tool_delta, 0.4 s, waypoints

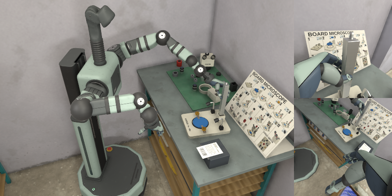R -25 955 899, -46 88 15, 82 35 44, 81, tips 13 -10 103, 18 89 104, 3 90 105, -11 90 102. L 396 1010 1205, 16 61 -77, -98 2 -19, 19, tips 13 -22 104, 17 -54 105, 4 -54 106, -10 -52 101. Base. Camera 1209, -2 64 77, 100 4 0

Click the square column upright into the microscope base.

R500500500t500500500 L498500502500500500486t503469487i500517494m500509496r500502500 B500500500
